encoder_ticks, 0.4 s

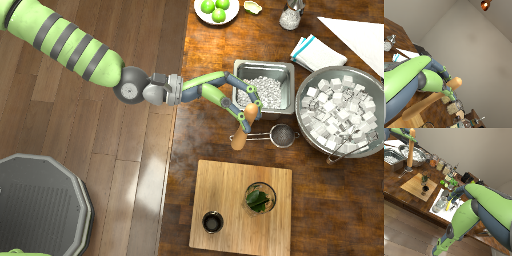R joints -20 7 5 95 -38 54 34, 589 -169 1340, 0 0 -100, 100 0 0, 118, tips 15 -28 141, 23 110 144, 6 110 144. L joints -8 37 2 83 28 -28 39, 915 149 1323, 81 -58 -14, -58 -81 -1, 21, tips 15 -21 147, 23 -56 144, 6 -58 144. Torso joints 541. Camera 829 -152 2035, -4 35 -93, 99 10 0
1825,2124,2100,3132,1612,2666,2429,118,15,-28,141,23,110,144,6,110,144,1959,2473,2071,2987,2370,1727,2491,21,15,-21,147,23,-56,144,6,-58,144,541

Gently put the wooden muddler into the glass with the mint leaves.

1825,2124,2100,3133,1613,2667,2429,118,15,-28,141,23,110,144,6,110,144,1868,2622,2020,2767,2504,1804,2386,7,15,-29,147,22,-47,141,6,-53,142,541
